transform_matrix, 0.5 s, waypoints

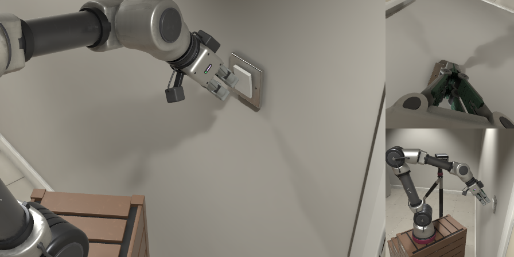R 556 203 1207, 45 46 -76, -71 70 0, 0. Camera 598 -774 1897, -8 77 -63, 100 10 -1
matrix: -0.537 -0.712 0.452 0.556 -0.544 0.702 0.459 0.203 -0.644 0.001 -0.765 1.207; gripper: 0.000

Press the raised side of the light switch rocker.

matrix: -0.537 -0.711 0.453 0.565 -0.543 0.703 0.459 0.211 -0.645 0.000 -0.764 1.206
